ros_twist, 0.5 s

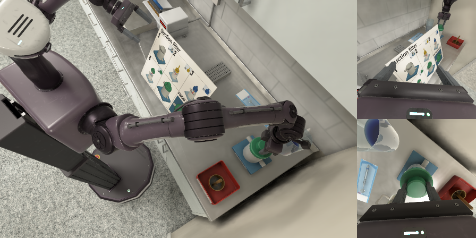R 473 -631 139, 0 0 -100, -94 -34 0, 49. L 473 56 312, 32 -78 -54, -93 -35 -4, 110. Base. Camera 39 -499 900, 34 25 -91, 66 -75 4

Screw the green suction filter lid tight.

right_twist: {linear: {x: 0.000, y: 0.000, z: -0.001}, angular: {x: 0.00, y: 0.00, z: -2.10}}
right_gripper: {position: 0.039}
left_twist: {linear: {x: 0.000, y: 0.000, z: 0.000}, angular: {x: 0.00, y: 0.00, z: 0.00}}
left_gripper: {position: 0.110}
cmd_vel: {linear: {x: 0.000, y: 0.000}, angular: {z: 0.000}}
